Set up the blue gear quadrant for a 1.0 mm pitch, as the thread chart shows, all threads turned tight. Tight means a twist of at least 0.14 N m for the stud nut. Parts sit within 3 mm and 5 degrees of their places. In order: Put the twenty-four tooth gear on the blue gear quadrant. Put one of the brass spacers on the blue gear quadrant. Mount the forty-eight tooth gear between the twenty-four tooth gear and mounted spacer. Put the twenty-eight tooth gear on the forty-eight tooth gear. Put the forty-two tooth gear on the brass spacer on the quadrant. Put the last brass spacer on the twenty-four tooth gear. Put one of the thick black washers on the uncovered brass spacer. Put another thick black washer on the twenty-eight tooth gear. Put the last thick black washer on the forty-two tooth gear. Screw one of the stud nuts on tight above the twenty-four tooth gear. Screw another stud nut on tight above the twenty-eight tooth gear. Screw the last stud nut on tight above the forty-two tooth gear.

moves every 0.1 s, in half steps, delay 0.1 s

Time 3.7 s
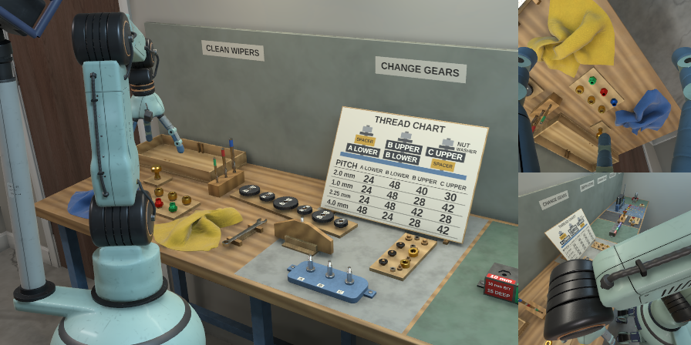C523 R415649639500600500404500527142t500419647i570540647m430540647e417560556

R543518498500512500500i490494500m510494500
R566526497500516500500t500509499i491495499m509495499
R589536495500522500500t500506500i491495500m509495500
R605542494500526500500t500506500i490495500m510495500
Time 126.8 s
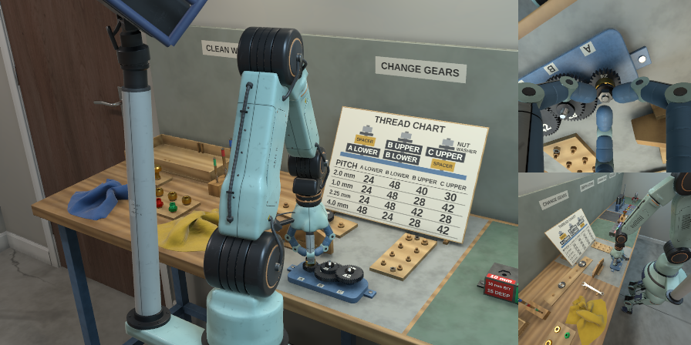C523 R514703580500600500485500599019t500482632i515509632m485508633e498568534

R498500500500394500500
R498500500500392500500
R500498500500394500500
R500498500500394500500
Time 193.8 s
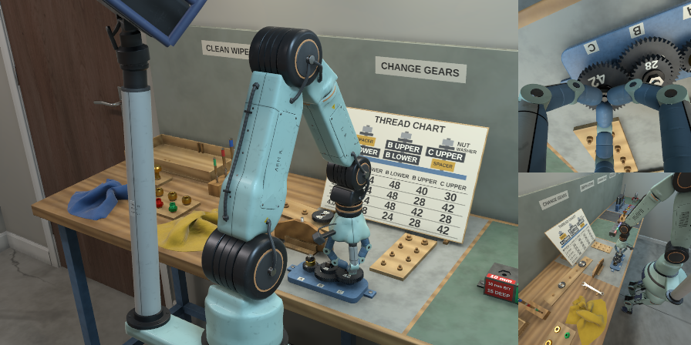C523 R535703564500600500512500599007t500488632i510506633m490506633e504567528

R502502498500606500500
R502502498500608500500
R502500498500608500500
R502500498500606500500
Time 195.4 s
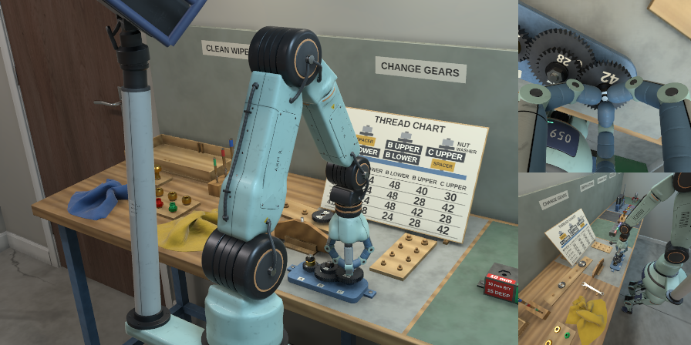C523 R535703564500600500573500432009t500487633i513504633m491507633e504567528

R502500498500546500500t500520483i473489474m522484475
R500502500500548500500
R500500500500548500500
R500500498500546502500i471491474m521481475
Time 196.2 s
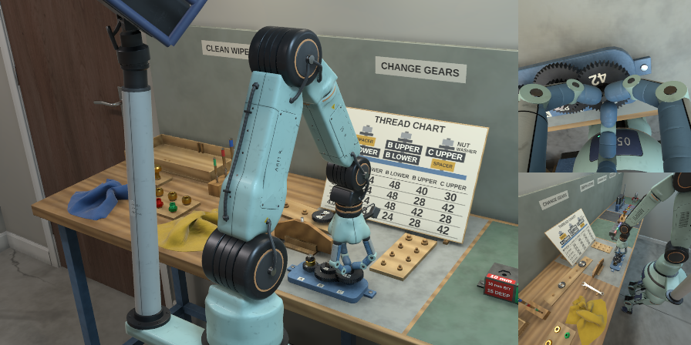C523 R535703564500600501511501401008t500488633i512502633m493509633e504567528

R500500500500544500500
R500500500500546500500
R500502500498542500500
R500502498498526500500t500520482i471496474m518477474
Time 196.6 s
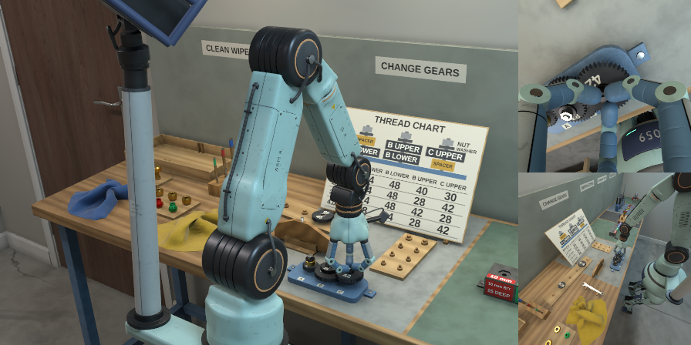C523 R535703564500600500479500402009t500488633i512501633m493511633e504567528

R498502498500510500500
Rm517475474
hold
Rt500516487i475496480m516480480
Rt500506496i491498495m506493495
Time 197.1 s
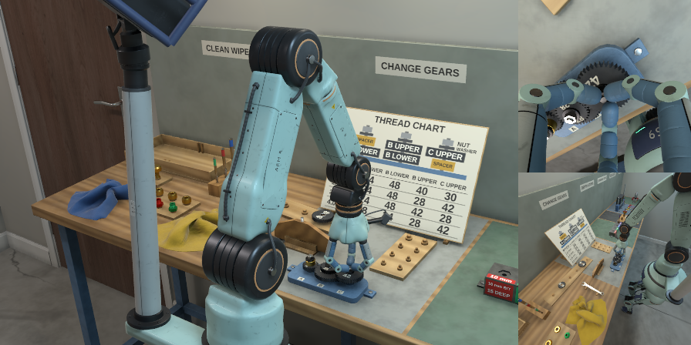C523 R535703564500600500475500403009t500487633i512501633m493511633e504567528

Rt500499500i501500500m499500500
Rt500497500i503502500m497502500
R500502500500492500500t500495500i505503500m495503500
R500500500500456500500t500494500i504506500m493501500
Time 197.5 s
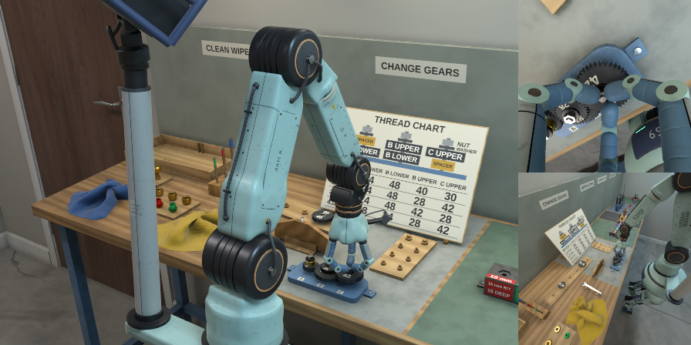C523 R535703564500600500477500403014t500485633i515502633m491512633e504567528

R500500500500418500500t500497499i501506500m494499500
R500500500500402500500t500500499m496497500
R502500500500396500500
R502500500500396500500t500501500m499498500
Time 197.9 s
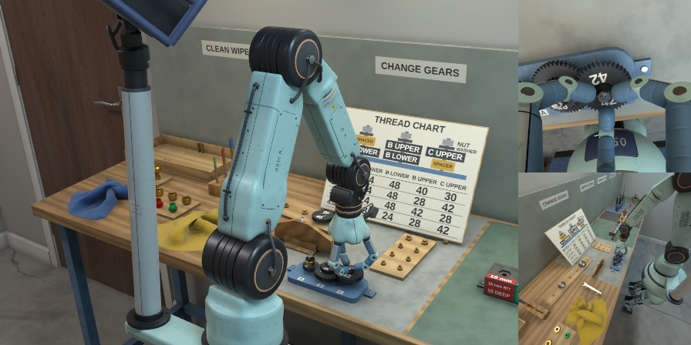C523 R535703564500600500544500410019t500482632i516508633m486510633e504567528

R500500498500396500500i500501500
R500500500500396500500
R502500500500398500500
R502500500500398502500
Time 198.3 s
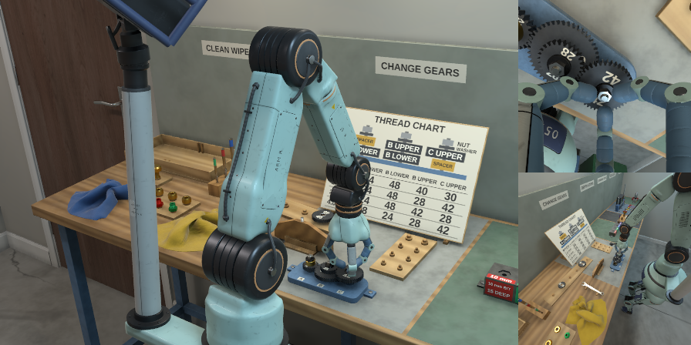C523 R536703564500600500594500467019t500482633i516509633m485509633e504567528

R500500500500396502500
R500500500500394500500
R500500500500394500500
R500500502500398500500
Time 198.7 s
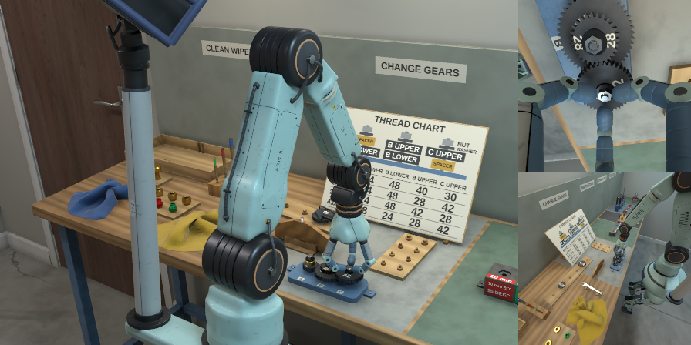C523 R536703564500600500590500544019t500482633i516509633m485509633e504567528

R500500502500398500500
R500500500500396500500
R500500500500404502500
R500500500500440502500
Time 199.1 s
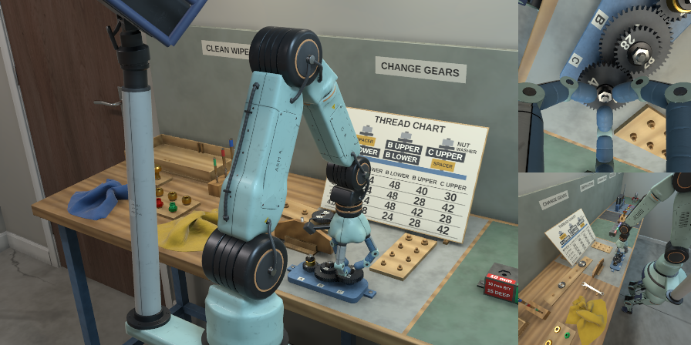C523 R536703564500600500535500594019t500482633i516509633m485509633e504567528

hold
hold
hold
R500500502500458500500
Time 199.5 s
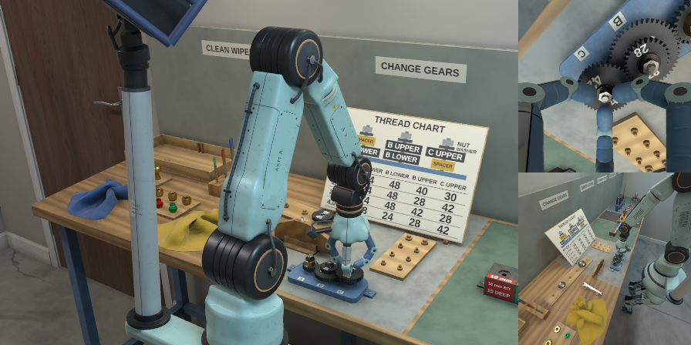C523 R536703564500600500526500597019t500482633i516509633m485509633e504567528

R500500502500424500500t500505500i495498500m504497500
R500500500500446500500
Rt500505500i496498500m505497500
Rt500504500i496497500m505497500
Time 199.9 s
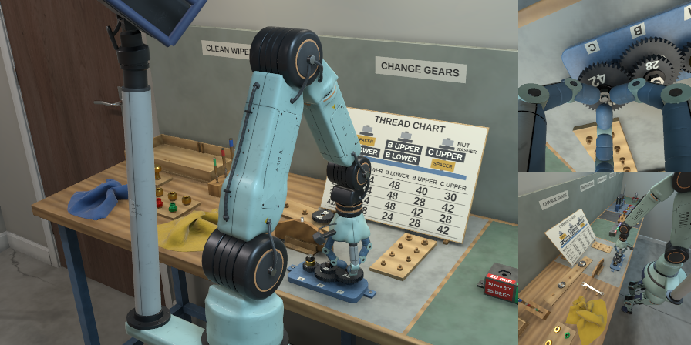C523 R536703564500600500489500599010t500487633i511507633m489506633e504567528

R500500500500508500500t500504500i496497500m505497500
R500500500500540500500t500504500i496497500m503499500
R500502500500568500500t500507495i490495492m510495492
R500504500500568500500t500514487i481490481m519489481
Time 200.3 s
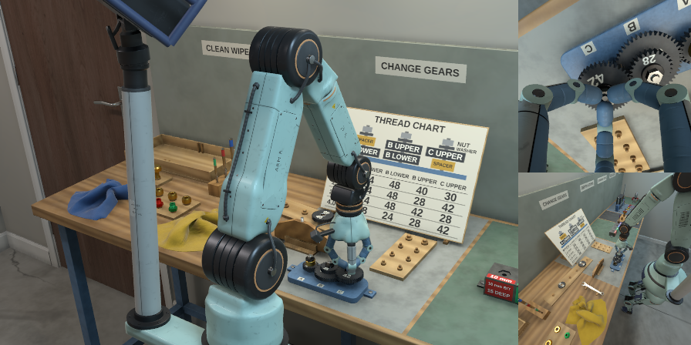C523 R536702564500600500515500599008t500488634i512505634m491507634e504567528

R500504500500554500500t500520481i474487471m525484471
R500502500500530500500m524483472
R498502500500512500500t500520482i472489472m523482473
hold
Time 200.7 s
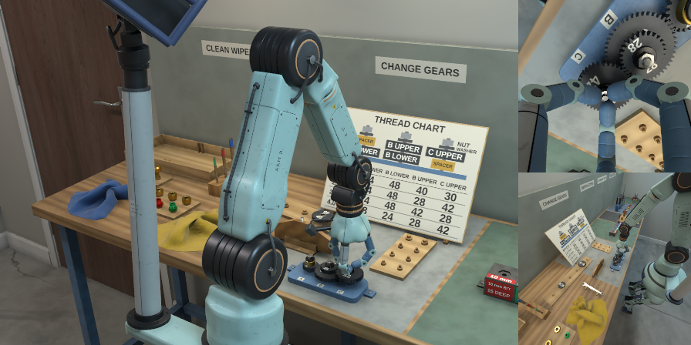C523 R536703564500600500539500592009t500488634i513504634m492508634e504567528

Ri471489472
R500502502500504500500
R500502500500520500500
R500502500500538500500i471490472m522480473
R500502500500546500500
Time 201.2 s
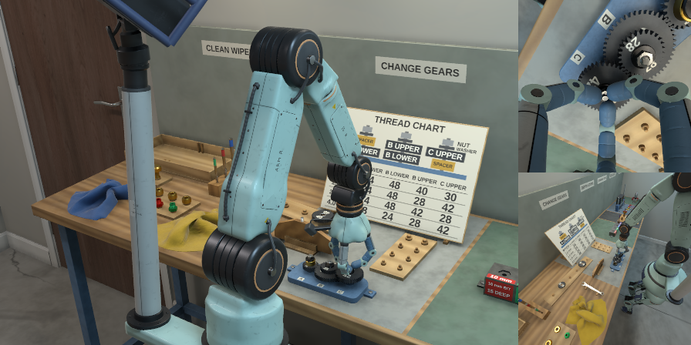C523 R536703564500600500548500588010t500488634i514503634m492509634e504567528

R500502500500546500500
R500502500500546500500i470493472m521478473
R500502500500548500500
R500502500500546500500
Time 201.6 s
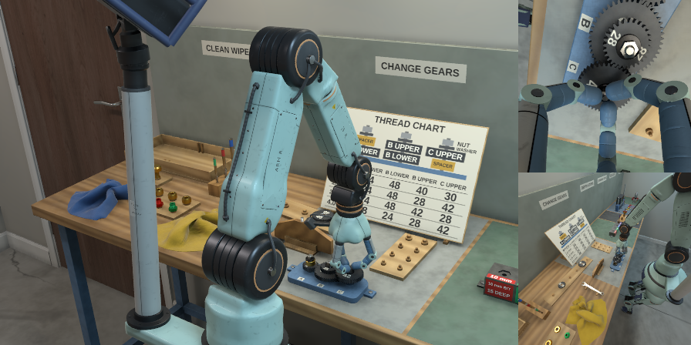C523 R536703564500600500574500567009t500488633i513503633m493509633e504567528

R500502500500544500500
R500502500500546500500i470493473m519478473
R500502500500544500500
R500502502500528500500
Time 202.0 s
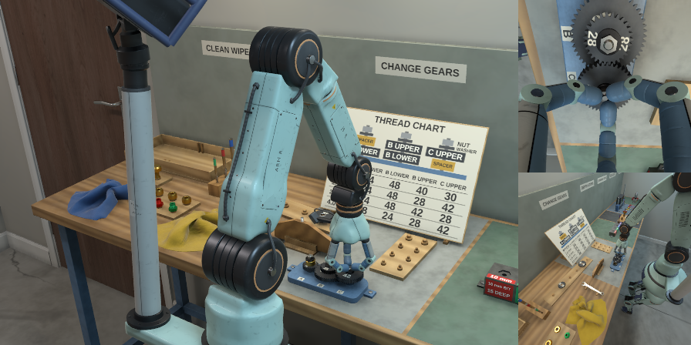C523 R536703564500600501592500539008t500488633i513503633m493508633e504567528

hold
Rt501519483i469494473m519477473
hold
Rt501515488i474493479m517482479
Rt500506497i490498495m506493495
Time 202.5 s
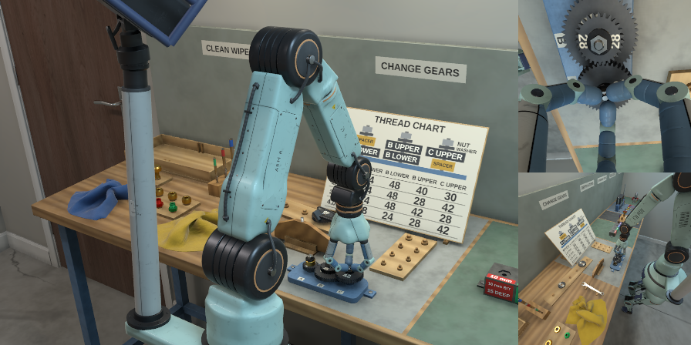C523 R536703564500600501595500532008t500488633i513503633m493508633e504567528

R500502502498504500500t500499500i501500500m499501500
Rt500497500i503502500m498502500
R500500500t500494500i505503500m496503500
R500490500500500500500t500494500i504504500m493502500
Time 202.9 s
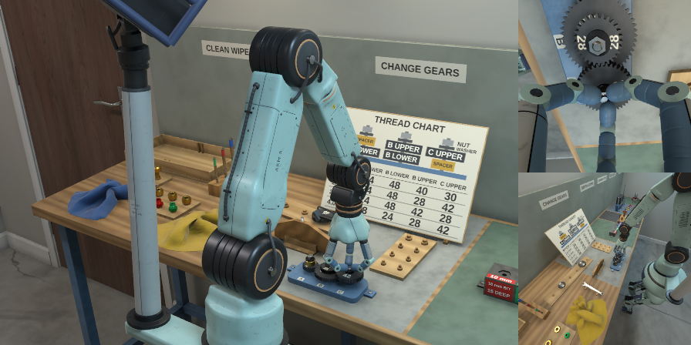C523 R536703564500600500595500531013t500485633i515504633m491510633e504567528

R500474500i502504500m493501500
R500450500t500487499i510509499m485505499
R500430498500502500500t500483505i520514511m477511511
R498414500500504500500t500479512i518512512m480510512
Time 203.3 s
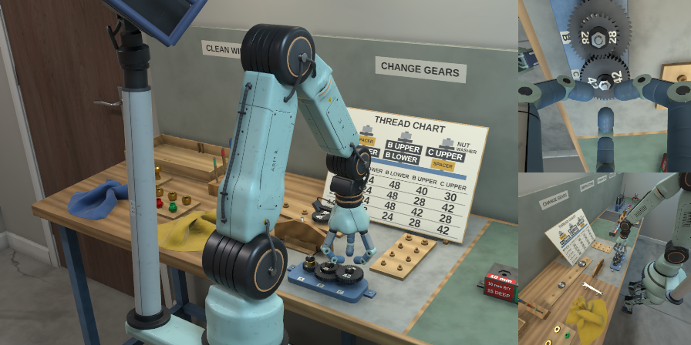C523 R536692564500600500595500531039t500472634i524513635m477514635e498564521

R493408503500504500500i513509510m486507510
R484416507500500500500
R473428511500496500500
R462442519500492502500
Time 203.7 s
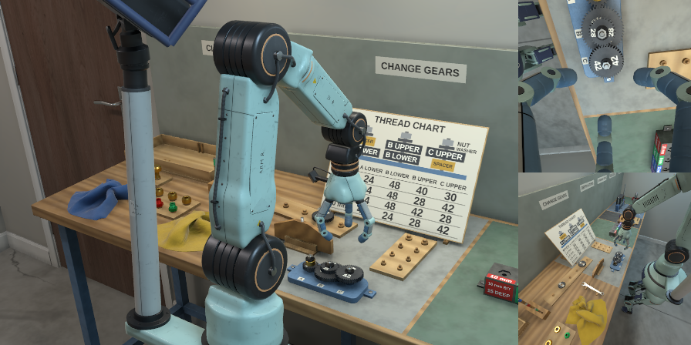C523 R532674565501600501595499530069t500459646i537522645m463521645e488560510

R453454523500486502500t500498500
R444468526500482500500
R442478525500482500500
R453490519500486502500
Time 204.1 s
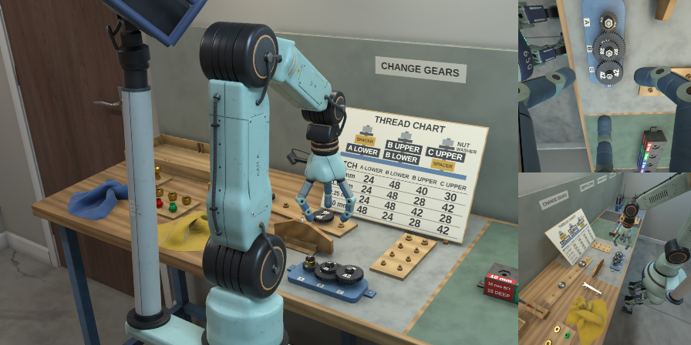C523 R520666570501600500591499542070t500457646i537522645m463521645e485559504

R471498515500490502500
R486500507
R496500501
hold
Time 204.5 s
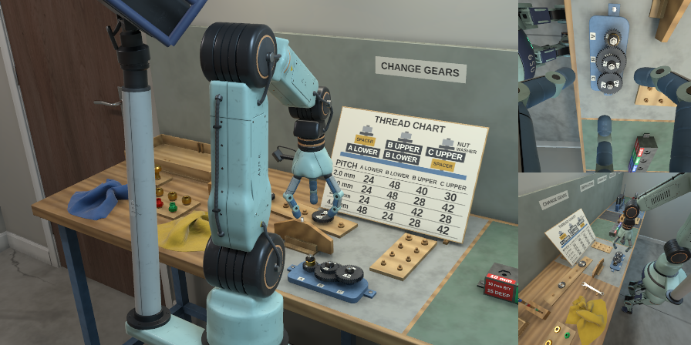C523 R516666572500600500589500546070t500457646i537522645m463521645e485559504

hold
hold
hold
hold
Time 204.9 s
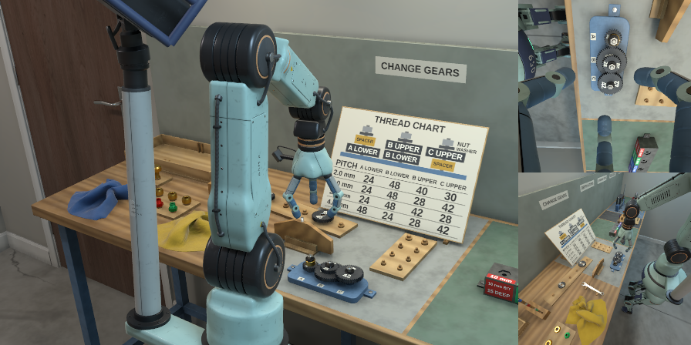C523 R516666572500600500589500546070t500457646i537522645m463521645e485559504

hold
hold
hold
hold
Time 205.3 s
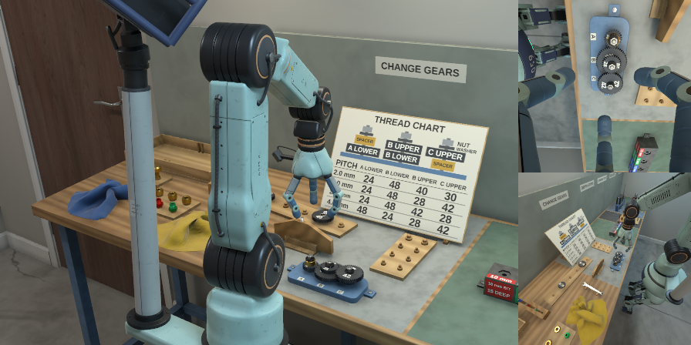C523 R516666572500600500589500545070t500457646i537522645m463521645e485559504

done
